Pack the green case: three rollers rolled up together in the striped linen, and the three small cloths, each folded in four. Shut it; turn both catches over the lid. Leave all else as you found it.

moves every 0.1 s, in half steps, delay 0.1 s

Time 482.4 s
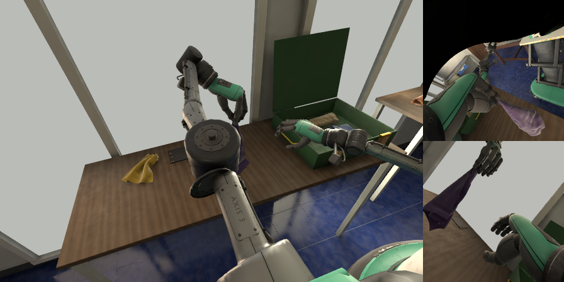C539 R558623395446574540441433544050t515514624i521579625m504579625r487580621l472582609e670618323 L512585380517598495406517529000t513456624i523452625m503450626r488453621l472451609e497559315

hold
hold
hold
hold
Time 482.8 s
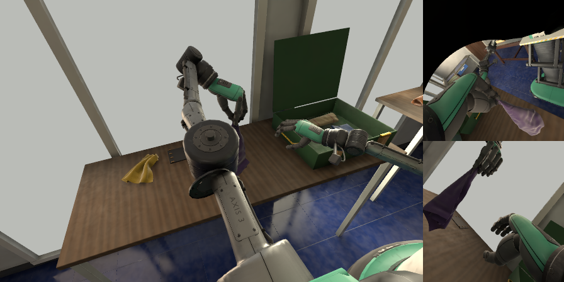C539 R558623395446574540441433544050t515514624i521579625m504579625r487580621l472582609e670618323 L512585380517598495406518529000t513456624i523452625m503450626r488453621l472451609e497559315

hold
hold
hold
hold
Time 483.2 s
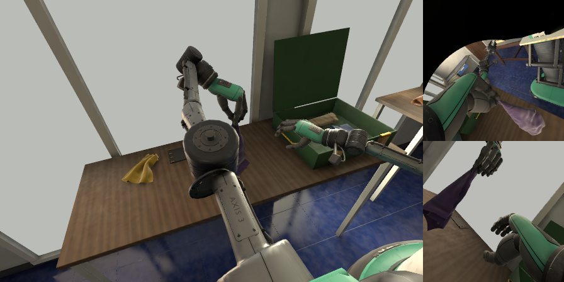C539 R558623395446574540441433544050t515514624i521579625m504579625r487580621l472582609e670618323 L512585380517598495406518529000t513456624i523452625m503450626r488453621l472451609e497559315

hold
hold
hold
hold
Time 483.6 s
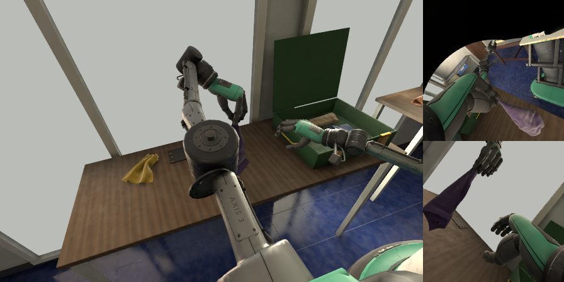C539 R558623395446574540441433544050t515514624i521579625m504579625r487580621l472582609e670618323 L512585380517598495406518529000t513456624i523452625m503450626r488453621l472451609e497559315

hold
R497502501495498501500t500501500i500499500m500499500r500499500l500498500
R495504504486496504500t500507500i500495500m500495500r500494500l500494500
R492504507477494508500t500505500r500490500l500494500
R491504511472494509500t500505500i500495500m500495500r500495500l501494500
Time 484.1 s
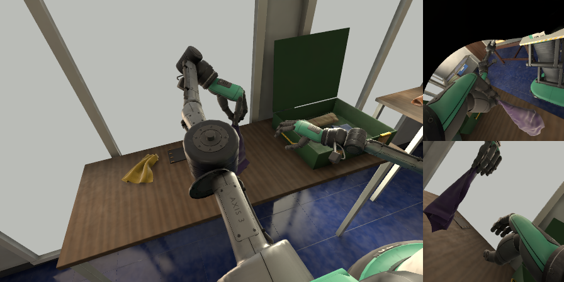C539 R557623396444576533441435549041t515519624i521575625m504575625r487575621l472576609e670616325 L512585380517598495406518529000t513456624i523452625m503450626r488453621l472451609e497559315

R490506510468492512500t500504500i500495500m500495500r500495500l501495500
R490508510468492512500t500504500i500495500m500495500
R490508510468492512500t499500500i500499500m500499500
R490506510468492512500t500507498i500496499m500498499
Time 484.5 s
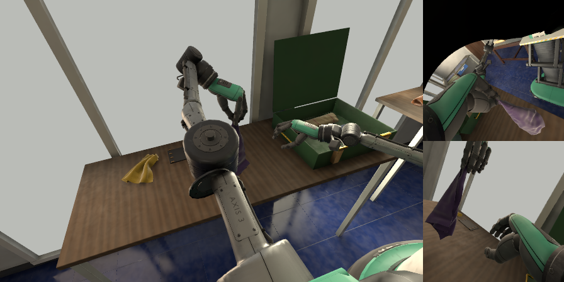C539 R554625397437576515443442558033t515522625i521570625m504570625r487570621l473572609e669612329 L512585380517598495406517529000t513456624i523452625m503450626r488453621l472451609e497559315

R490506510468492512500t500502500i500499500m500499500
R490508510470494513500t500504500i500497500e482500515
R490510510470494513500t501508499i500495500m500497500
R490510510469492510500t500499500i500501500m501500500
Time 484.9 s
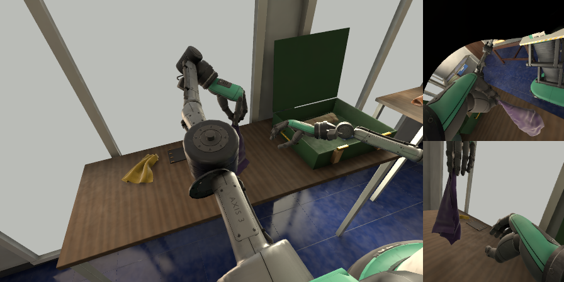C539 R552627398431572496444451567027t515526624i521568625m504569625r487570621l473572609e666611333 L512585380517598495406517529000t513456624i523452625m503450626r488453621l472451609e497559315

R488510509469492510500m500501500
R488508509468492512500
R488510509468492512500
R488510509468492512500
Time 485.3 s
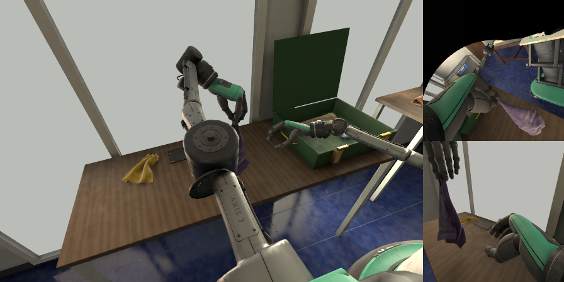C539 R549629400426562474443464574029t515525624i521569625m504570625r487570621l473572609e658615336 L512585380517598495406517529000t513456624i523452625m503450626r488453621l472451609e497560315

R488510509471492511500
R488510509470494513500
R488510509468494512500
R488512509468492512500
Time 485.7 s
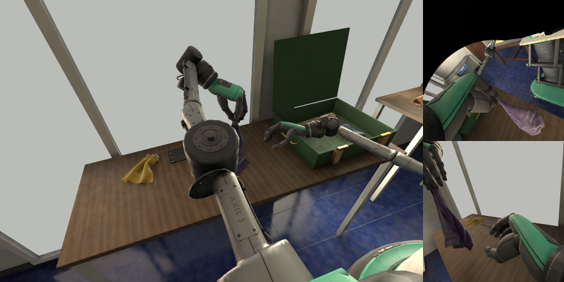C539 R546630401423548458442476578030t515525624i521569625m504570625r487570621l473572609e650617337 L512585380517598495406517529000t513456624i523452625m503450626r488453621l472451609e497560315

R488512509469492510500
R488512509469492510500
R488512509469492510500
R488512509469492510500
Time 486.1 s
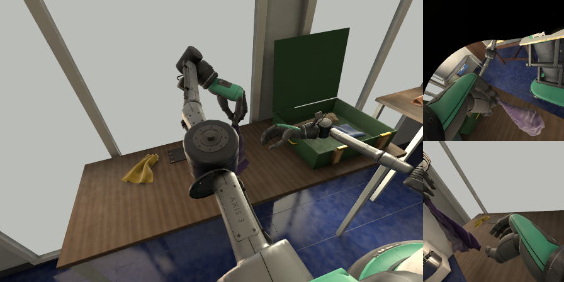C539 R544632402423534446439487578030t515525624i521569625m504570625r487570621l473572609e643618339 L512585380517598495406517529000t513456624i523452625m503450626r488453621l472451609e497560315

R489510507472494509500
R490510506476496509500
R491508504482496508500
R495506501486496504500
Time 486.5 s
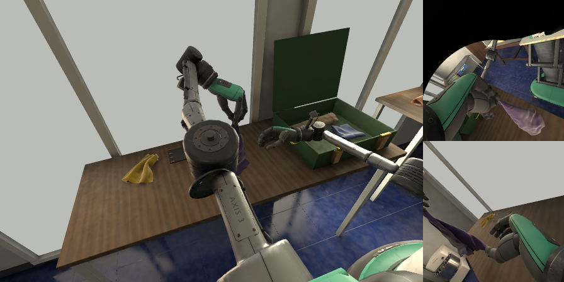C539 R542634403424518438436497577030t515525624i521569625m504570625r487570621l473572609e634617341 L512585380517598495406517529000t513456624i523452625m503450626r488453621l472451609e497560315

R497502501
R500500500497500501500
hold
hold
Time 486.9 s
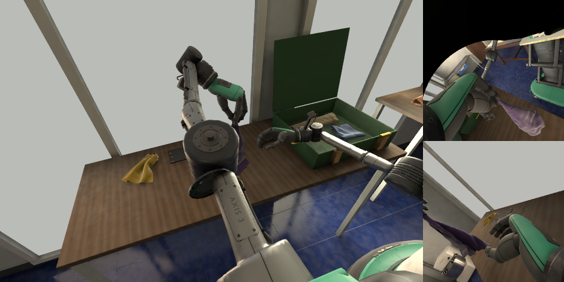C539 R542634404424514436435500576030t515525624i521569625m504570625r487570621l473572609e631617342 L512585380517598495406518529000t513456624i523452625m503450626r488453621l472451609e497560315

hold
R497500498t500501500i500498500m500499500r500496500l500496500
R492502493500498500500t500507499i500496499m500498499
R487504486499498502500t500501500i500498500m500498500r500499500l500499500
R485506482498496503500t500503500i500498500r500499500l500499500
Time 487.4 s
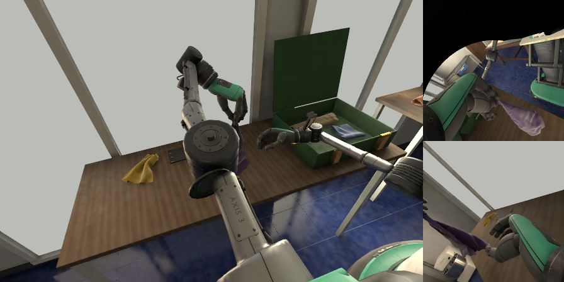C539 R540634402425513435435500576024t515529624i521566625m504568625r487566621l473568609e631617342 L512585380517598495406518529000t513456624i523452625m503450626r488453621l472451609e497560315

R483506481498496503500t501512497i500494499m500497500
R483504481498496503500t500499500i500501500m500501500
R483506481496496502500t501506498i500496499m500497499
R483506481496496502500t499494502i500502501m500499500
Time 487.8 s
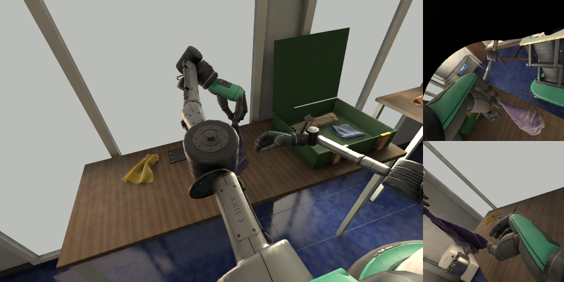C539 R537636398426510433433500574018t515532623i521564625m504567625r487566621l473568609e629619341 L512585380517598495406518529000t513456624i523452625m503450626r488453621l472451609e497560315

R483506481t500502500i500498500
R483506481499496502500t501507498i500496499m500498500
R481506480498496503500t500497501i500501501m500500501
R481506480498496503500i500503501e492502498
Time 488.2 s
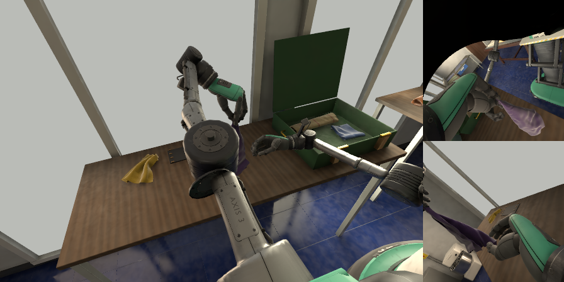C539 R533637395428508431431500572012t516536622i521562625m504565625r487566621l473568609e627620340 L512585380517598495406518529000t513456624i523452625m503450626r488453621l472451609e497560315

R483506481496496502500
R485506482496496502500
R483506481
R481506480499498502500
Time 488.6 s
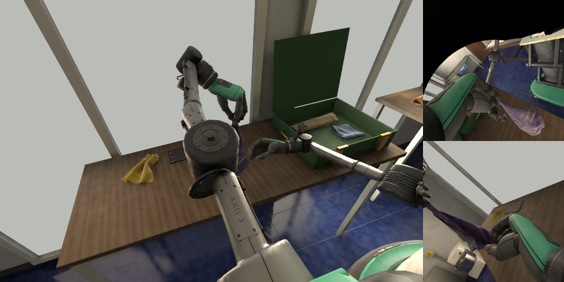C539 R531638391430505429429500571021t515529624i521565626m504565626r487566621l473568609e626621339 L512585380517598495406518529000t513456624i523452625m503450626r488453621l472451609e497559315

R481504480499498502500
R481504480499498502500
R483502481499498502500
R483502481
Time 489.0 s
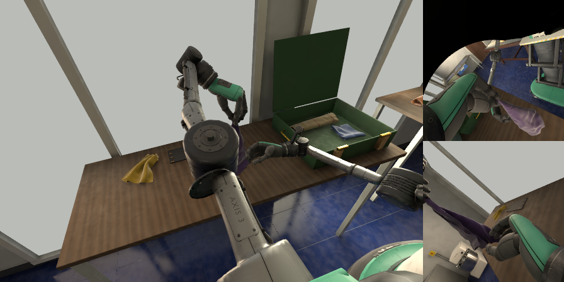C539 R526639387430504428428500570021t515529624i521565626m504565626r487566621l473568609e624623337 L512585380517598495406518529000t513456624i523452625m503450626r488453621l472451609e497559315

R483500481
R481500480
R481500480
R481500480
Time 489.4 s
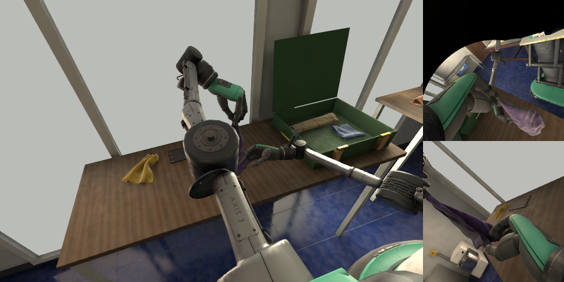C539 R523639383431503428428500569021t515529624i521565626m504565626r487566621l473568609e624625336 L512585380517598495406518529000t513456624i523452625m503450626r488453621l472451609e497559315

R485500482
R486500485
R490502490
R493500492
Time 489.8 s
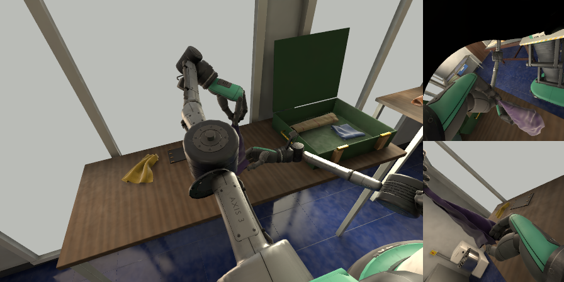C539 R520639380431503428428500569021t515529624i521565626m504565626r487566621l473568609e624626334 L512585380517598495406518529000t513456624i523452625m503450626r488453621l472451609e497559315

hold
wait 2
Rt500506500i500494500m500494500r500496500l500495500
hold
Ri500494500m500494500r500496500l500495500
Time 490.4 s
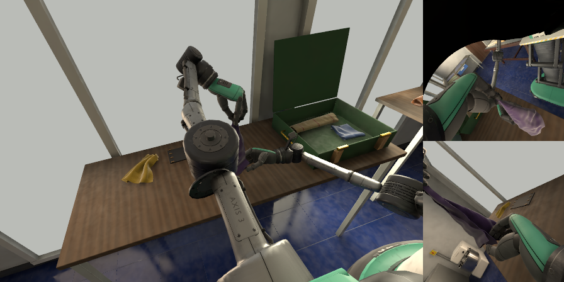C539 R520639380431504428428500569019t515530625i521564626m504564626r487565621l473566609e624626334 L512585380517598495406518529000t513456624i523452625m503450626r488453621l472451609e497559315

Rt500505500i500494500m500494500r500496500l500495500
Rt500504500i500494500m500494500r500496500l500495500
Rt500505500i500493500m500494500r500496500l500495500
Rt500505500m500495500r500496500l500495500
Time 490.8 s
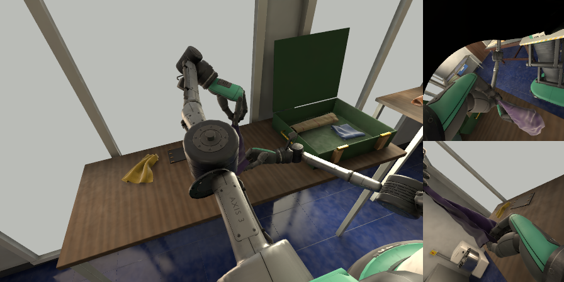C539 R520639380431503428428500569002t515537625i521555626m504555626r487559621l472559609e624626334 L512585380517598495406518529000t513456624i523452625m503450626r488453621l472451609e497559315

Rt500505500i500493498m500494499r500495500l500495500
Rt500506499m500494499r500495500l500495500
Rt500507499i500494498r500495500l500495500
Rt501509497i499494498m500498499r500493500l500496500
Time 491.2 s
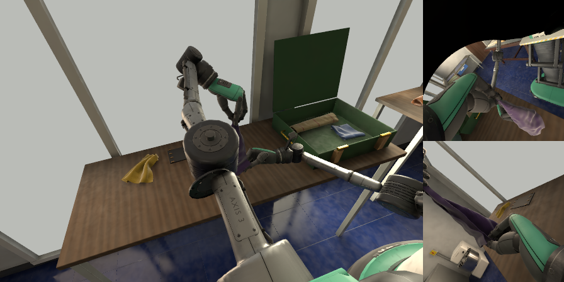C539 R520639380431504428428500569000t515539625i522552626m504549626r487553621l472552609e624626334 L512585380517598495406518529000t513456624i523452625m503450626r488453621l472451609e497559315

Rt502520492i498488495m501495497
Rt503529486i498482492m501492495
Rt504531485i498481492
hold
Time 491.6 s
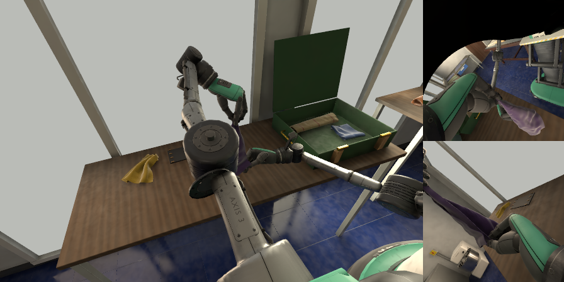C539 R520639380431503428428500569000t514541625i520552626m504548625r487547622l472549609e624626334 L512585380517598495406518529000t513456624i523452625m503450626r488453621l472451609e497559315

hold
hold
hold
hold
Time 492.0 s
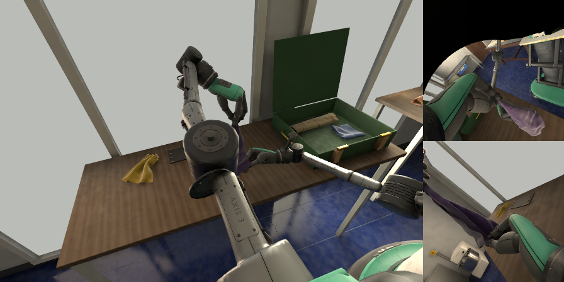C539 R520639380431504428428500569000t515542625i522550626m503547625r487547621l472549609e624626334 L512585380517598495406518529000t513456624i523452625m503450626r488453621l472451609e497559315

hold
hold
hold
hold
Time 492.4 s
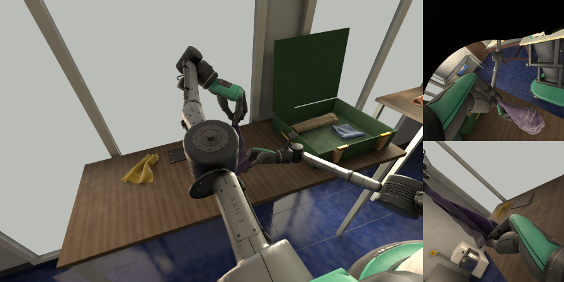C539 R520639380431504428428500569000t515542625i522550626m503547625r487547621l472549609e624626334 L512585380517598495406518529000t513456624i523452625m503450626r488453621l472451609e497559315

hold
hold
hold
hold
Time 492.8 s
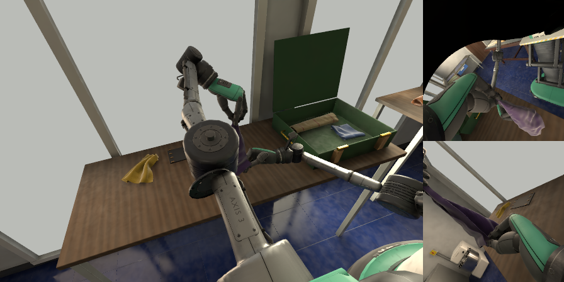C539 R520639380431504428428500569000t515542625i522550626m503547625r487547621l472549609e624626334 L512585380517598495406518529000t513456624i523452625m503450626r488453621l472451609e497559315

R502494501503500495500 L498500499500498500500
R503490502507502492500 L494500499500496500500
R507486504509504492500 L492502498500494500500
R507488504510504490500 L490502497500494500500
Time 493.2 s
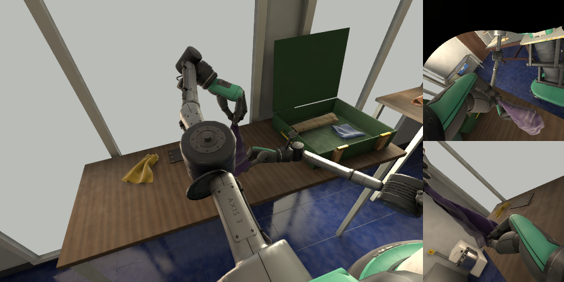C539 R520638380430508429429500570000t515542625i522550626m503547625r487547621l472549609e627625335 L511585380517598496405518527000t513456624i523452625m503450626r488453621l472451609e494560314

R509486505511504488500e531486513 L489502498500492500500
R509484505512504486500 L489502498500492500500
R511484504512506486500 L489504498501492498500
R510482506512506486500 L488504498501492498500
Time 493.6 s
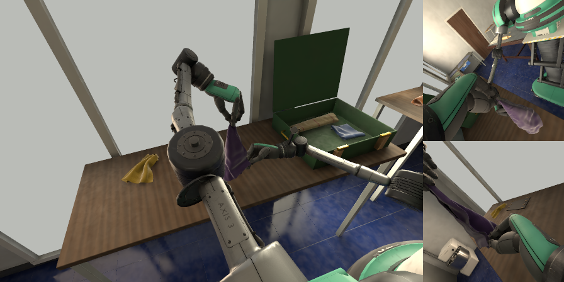C539 R522636381429518431430500572000t515542625i522550626m503547625r487547621l472549609e631623337 L509586380517598496404517522000t513456624i523452625m503450626r488453621l472451609e490560312

R510482506513506485500 L486504497500492500500
R509480505516506484500 L486504497498490499500
R513480505516506484500 L485504498498490499500
R515480506517506482500 L483504497501490498500
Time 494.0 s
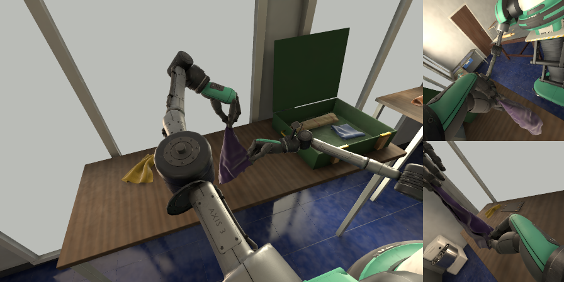C539 R524634382429532437434500575000t515542625i522551626m503547624r487547621l472549609e638619339 L507586380518598497403518517000t513457624i523452625m503450626r488453621l472451609e485561309

R516478509517506482500 L481502496501490498500
R515478506517506482500 L480504495500488500500
R515478506518506480500 L480504498500488500500
R517478507519508479500 L479504497500488500500
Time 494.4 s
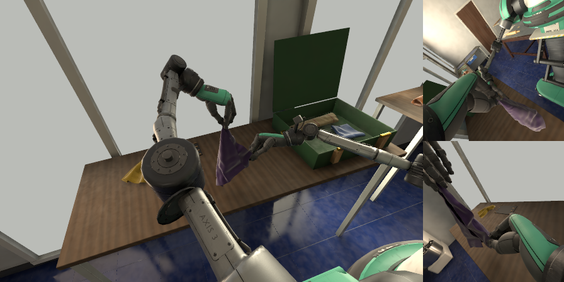C539 R527630384432549446437499578000t515542624i522551626m503547624r487547621l472549609e645611343 L503588379519598499402519508000t513457624i523452625m503450626r488453621l472451609e479563306

R516474509519508479500 L480504495501488498500e474498481
R516472509518508480500 L480508495501488498500
R514470508518506480500 L481510496500488500500
R513474505519506479500 L481514496498488499500
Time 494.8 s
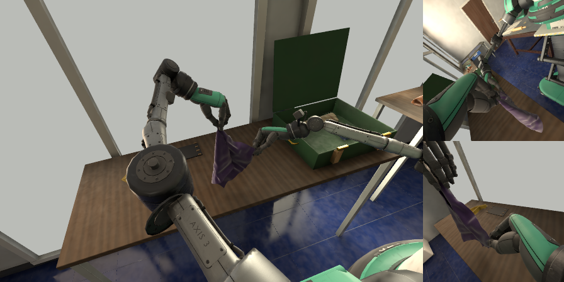C539 R530626387436563455441497581000t515542624i522551626m503547624r487547621l472549609e648604345 L499588379519598501402519501000t513457624i523452625m503450626r488453621l472451609e475562303

R513470505519506479500 L481512496500486500500
R512468507519508479500 L481512496501486498500
R510470506519508479500 L483512497501488498500
R509468505521508480500 L485512498501488498500
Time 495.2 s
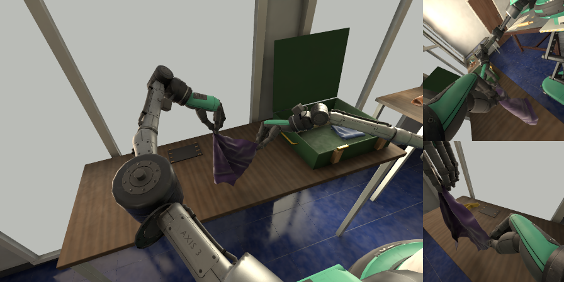C539 R533621388445577467444495583000t515543624i522551626m503547624r487547621l472549609e650598348 L495591378520598502402520492000t513457624i523452625m503450626r488453621l472451609e471564299

R509468505521508480500e497466514 L488514498500490500500
R507470504518508480500 L489514498500490500500
R505472503518506480500 L489514498500490500500
R502470504518506480500 L488510500500490500500
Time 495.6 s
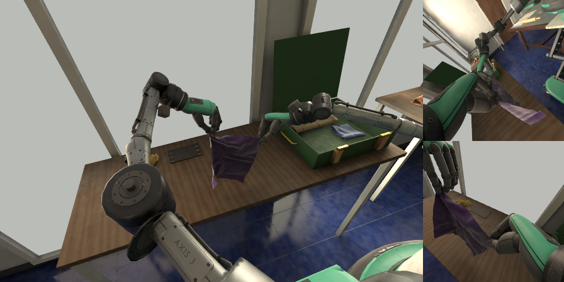C539 R535615390455587482448491585000t515543624i522551626m503547624r487547621l472549609e650591350 L493594378520598504403520485000t513457624i523452625m503450626r488453621l472451609e467566296

R502470504518506480500 L491512499500490500500e488498484
R501472503515506481500 L492512498501492498500
R502476501515506481500 L494510499500494500500
R499478502516506484500 L495510501
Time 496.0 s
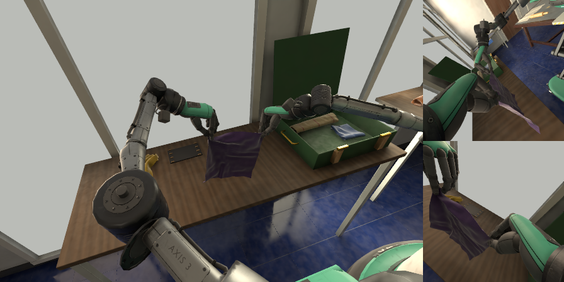C539 R536610391466594494450487586000t515543624i522551626m503547624r487547621l472549609e646587352 L491597378520598505404521479000t513457624i523452625m503450626r488453621l472451609e465567293

R497480501516506484500 L499508502500500500500
R497482501513506485500 L499508502
R497484501513504485500 L497506501
R499484502512504486500 L497506501
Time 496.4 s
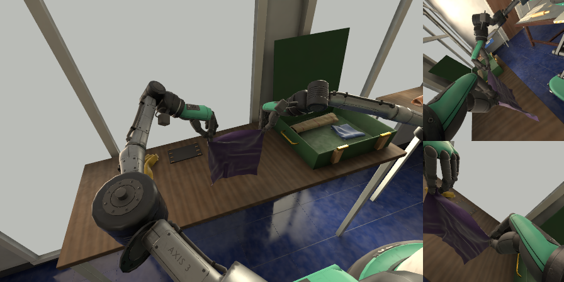C539 R536606392478597507452483586000t515543624i522551626m503547624r487547621l472549609e641582354 L490599378520598505405521478000t513457624i523452625m503450626r488453621l472451609e465568293

R500484500511504488500 L497506501
R498484499511506488500 L497506501
R498486499509504489500
R499488502508504491500 L500504500
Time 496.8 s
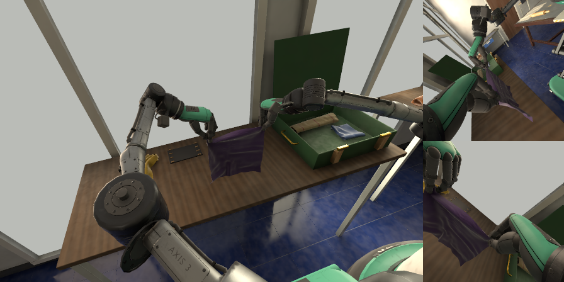C539 R536603393487598516454480586000t515543624i522551626m503547624r487547621l472549609e637579355 L489600379520598505405521478000t513457624i523452625m503450626r488453621l472451609e465568293

hold
R500498500 L500502500
hold
hold
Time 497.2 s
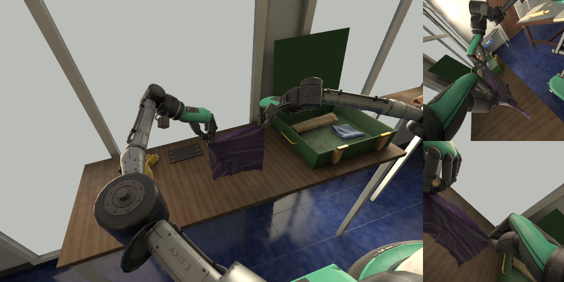C539 R536602393490598518454479586000t515543624i522551626m503547624r487547621l472549609e636578355 L489601379520598505405521478000t513457624i523452625m503450626r488453621l472451609e465569293

hold
hold
hold
hold
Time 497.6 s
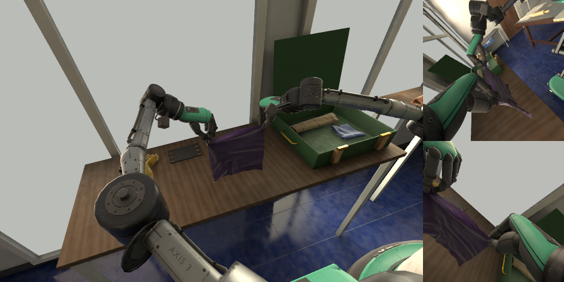C539 R536602393490598518454479586000t515543624i522551626m503547624r487547621l472549609e636578355 L489601379520598505405521478000t513457624i523452625m503450626r488453621l472451609e465569293

hold
hold
hold
hold
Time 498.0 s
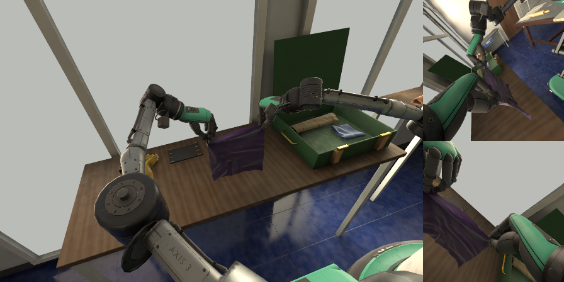C539 R536602393490598518454479586000t515543624i522551626m503547624r487547621l472549609e636578355 L489601379520598505405521478000t513457624i523452625m503450626r488453621l472451609e465569293

hold
hold
hold
hold
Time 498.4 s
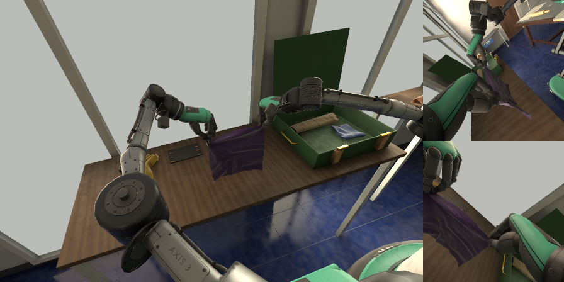C539 R536602393490598518454479586000t515543624i522551626m503547624r487547621l472549609e636578355 L489601379520598505405521478000t513457624i523452625m503450626r488453621l472451609e465569293

hold
R501500505 L500500504499498502500
R504502509500502500500 L501502510499496502500
R507504516500504500500e500494500 L504504514498494503500
R508506518501506498500 L503506515498492503500
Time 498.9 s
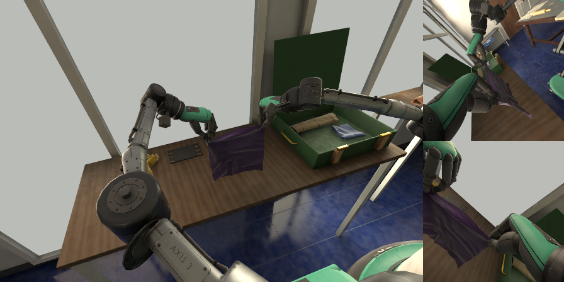C539 R537602395490598518455480587000t515543624i522551626m503547624r487547621l472549609e637578355 L489601380519598505405520476000t513457624i523452625m503450626r488453621l472451609e466568294

R509506521502506501500 L503506518500492504500
R509508521500506500500 L502506520500492504500
R509508524500506500500 L503506523499490506500
R508508526500506500500 L503506523499490506500
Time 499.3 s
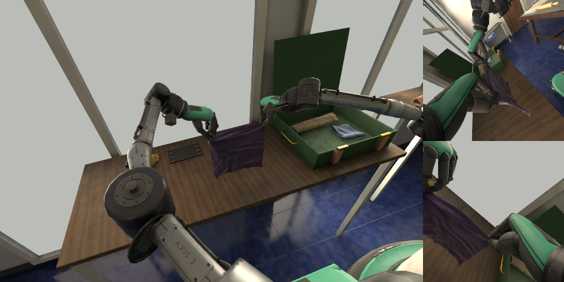C539 R538604399491598519458479588000t516543624i522551626m503547624r487547621l472549609e637578355 L490602384517598505406517471000t513457624i523452625m503450627r488453621l472451609e467568296

R510510527500506500500 L501510522501492505500
R511512525500506500500 L501512522504494505500
R510516522 L501516519506496506500
R509518521 L500518516509498505500m502511494
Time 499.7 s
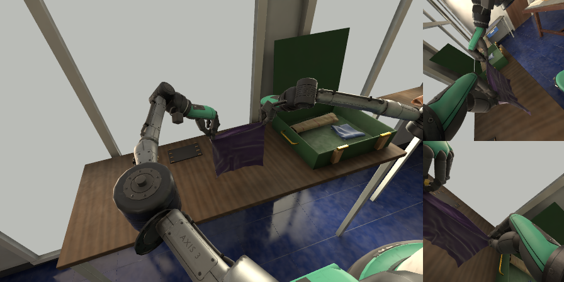C539 R539606404492598519461479590000t516543624i522551626m503547624r487547621l472549609e636579355 L491605389513599508407515467000t513456624i523452625m503449627r488453621l472451609e470569299

R509518521 L500520516511498504500
R510516519 L498518515511498504500
R510516519 L498516512509498505500
R509514517 L498514511507500504500
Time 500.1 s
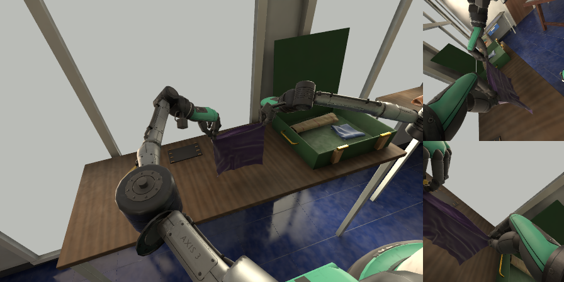C539 R540609407492598519461479590000t516543624i522551626m503547624r487547621l472549609e637580355 L492608392511598514407515467000t513456624i523451625m503448627r488453621l472451609e470570299

R508512514 L498512511507500504500
R509510512 L498510508
R507506508 L495506504503498502500
hold
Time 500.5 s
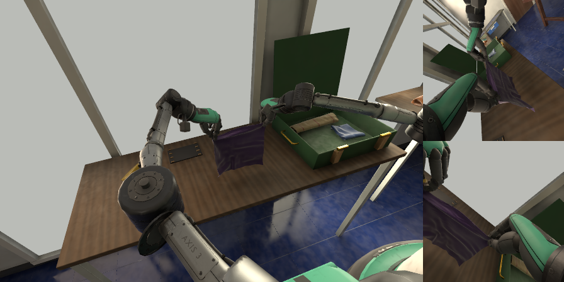C539 R541612410491598519461479590000t516543624i522551626m503547624r487547621l472549609e637582355 L492610395509598517406514468000t513456624i523451625m503448627r488453621l472451609e470571299

L494500499
hold
hold
hold
